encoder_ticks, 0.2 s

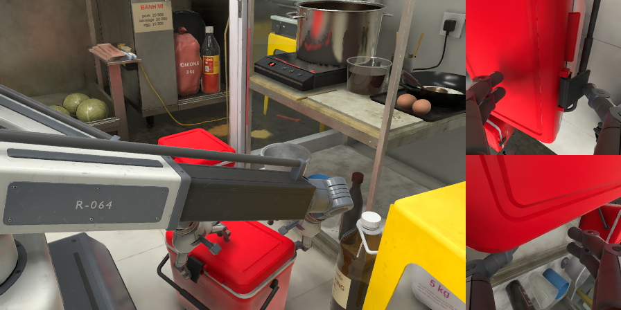R joints 0 70 253 40 -74 -114, 684 -17 220, 0 61 -79, -20 77 60, 64, tips 0 -41 146, 12 40 147, -12 40 147. L joints -37 65 15 -31 -58 66, 461 -8 240, 40 25 -89, -88 -18 -44, 104, tips 0 62 146, 12 -60 146, -12 -59 146. Torso joints 132. Camera 150 -656 864, 45 76 -46, 86 -51 0
2045,2847,253,2499,1201,750,64,0,-41,146,12,40,147,-12,40,147,1626,2787,15,1698,1386,2797,104,0,62,146,12,-60,146,-12,-59,146,132

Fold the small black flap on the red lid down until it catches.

2047,2840,247,2501,1208,749,63,0,-40,146,12,40,147,-12,40,147,1627,2770,21,1649,1416,2831,105,0,62,146,12,-60,146,-12,-60,146,132
